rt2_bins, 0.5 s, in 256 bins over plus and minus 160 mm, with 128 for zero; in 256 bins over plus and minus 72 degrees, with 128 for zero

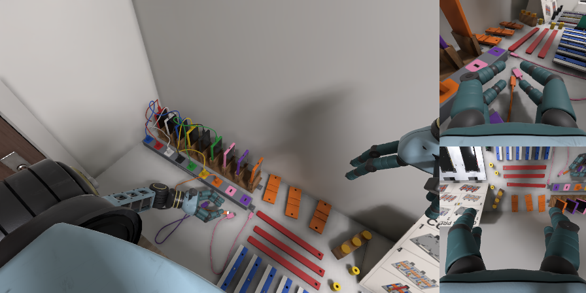R 453 -109 427, 0 0 -100, 0 100 0, 112, tips 19 -66 131, 19 66 131, -19 66 131, -19 -66 131. L 363 222 46, 49 -82 -31, -86 -51 0, 22, tips 19 19 131, 19 -19 131, -19 -19 131, -19 19 131. Base. Camera 116 45 773, 52 36 -78, 57 -82 0

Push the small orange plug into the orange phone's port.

0 128 128 128 128 128 128 0 128 128 128 128 128 128 128 128 128 128 128 128 134 120 119 128 127 125 232 128 125 127 128 132 127 128 133 127 128 124 127 128 128 128
